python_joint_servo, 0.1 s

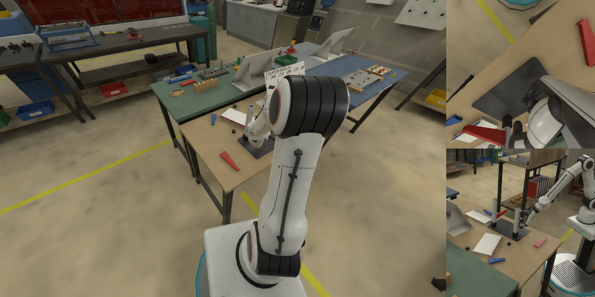R joints 14 20 123 -105 14 -42, 639 -258 102, 65 -72 -24, 6 37 -93, 25, tips 24 34 155, 23 99 157, 9 62 105, -14 57 93, -31 55 84. Torso joints 493. Base. Head -11 49. Camera 18 141 756, 64 -13 -76, -20 -98 0
arm.servo_j([0.252, 0.343, 2.152, -1.841, 0.249, -0.735])
arm.gripper.move(0.025)
arm.move_thumb(0.024, 0.034, 0.155)
arm.move_index(0.023, 0.099, 0.157)
arm.move_middle(0.009, 0.062, 0.105)
arm.move_ring(-0.014, 0.057, 0.093)
arm.move_little(-0.031, 0.055, 0.084)
torso.move(0.493)
base.move(0.000, 0.000, 0.000)
head.move(-0.198, 0.860)

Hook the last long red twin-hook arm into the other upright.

arm.servo_j([0.277, 0.260, 2.222, -1.869, 0.054, -0.555])
arm.move_thumb(0.024, 0.033, 0.155)
arm.move_little(-0.030, 0.055, 0.084)
